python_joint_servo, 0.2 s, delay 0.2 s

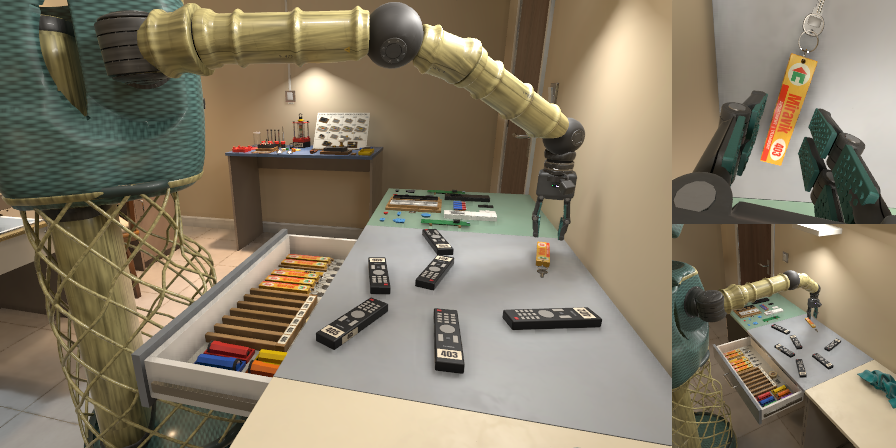R joints 95 28 32 41 -40 -61 134, 975 -490 879, 1 0 -100, -68 73 -1, 43. Torso joints 760. Base. Camera 142 -1203 1214, 33 89 -31, 94 -35 -1
arm.servo_j([1.659, 0.481, 0.554, 0.715, -0.693, -1.060, 2.346])
arm.gripper.move(0.043)
torso.move(0.760)
base.move(0.000, 0.000, 0.000)

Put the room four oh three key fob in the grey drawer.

arm.servo_j([1.619, 0.463, 0.557, 0.678, -0.680, -1.049, 2.332])
